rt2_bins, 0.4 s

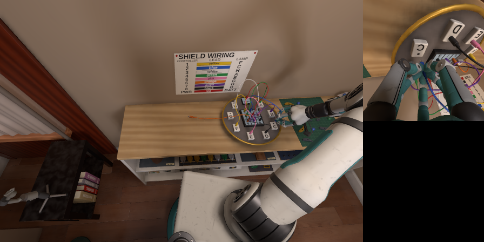R 574 -258 122, 25 45 -85, 37 77 52, 5, tips 0 -11 143, 10 -3 142, 6 8 142, -7 8 142, -10 -3 142. Base. Camera 11 196 865, 53 9 -85, 16 -99 0

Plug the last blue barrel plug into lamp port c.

0 127 128 113 120 134 128 240 128 128 128 128 128 128 128 128 128 128 128 128 128 128 128 128 128 128
